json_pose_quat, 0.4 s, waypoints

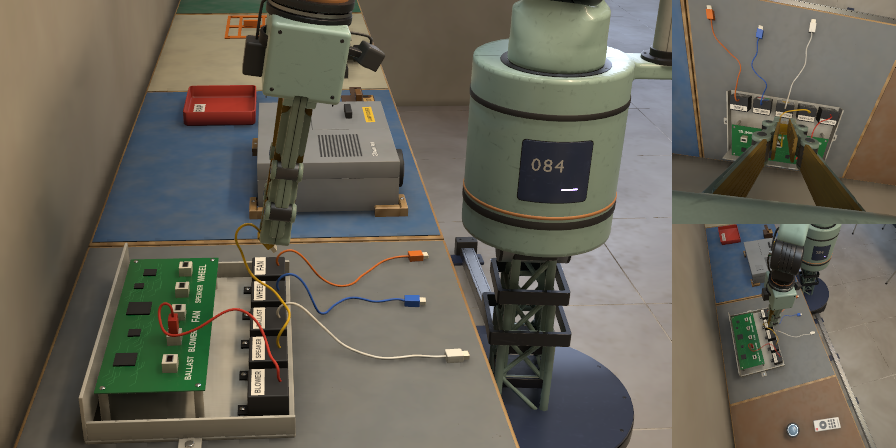R 751 -433 172, 2 -16 -99, 99 13 0, 15. Base. Camera 1744 -326 648, -90 -4 -43, -4 100 1
{"arm": {"position": [0.751, -0.433, 0.172], "rotation": [0.058, 0.659, 0.748, -0.054], "gripper": 0.015}, "base": [0.000, 0.000, 0.000]}

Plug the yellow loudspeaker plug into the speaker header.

{"arm": {"position": [0.718, -0.507, 0.161], "rotation": [0.193, 0.642, 0.719, -0.183], "gripper": 0.000}}
